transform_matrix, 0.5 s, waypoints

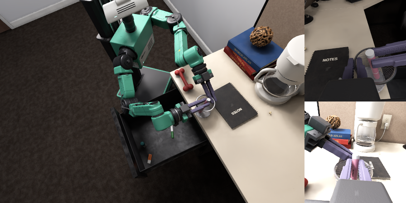R 570 -313 470, 68 72 -16, 73 -69 0, 15. L 600 -282 455, 62 -60 -50, -69 -72 0, 6. Camera 558 -660 1184, -28 35 -89, 92 37 -15
right matrix: 0.113 0.727 0.678 0.570 0.115 -0.687 0.717 -0.313 0.987 -0.003 -0.161 0.470; gripper: 0.015
left matrix: 0.364 -0.695 0.621 0.600 -0.348 -0.719 -0.601 -0.282 0.864 0.003 -0.503 0.455; gripper: 0.006

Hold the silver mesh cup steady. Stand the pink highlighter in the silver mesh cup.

right matrix: 0.116 0.723 0.681 0.570 0.115 -0.691 0.713 -0.314 0.986 -0.004 -0.164 0.466; gripper: 0.026
left matrix: 0.366 -0.692 0.622 0.600 -0.348 -0.721 -0.599 -0.282 0.863 0.003 -0.505 0.455
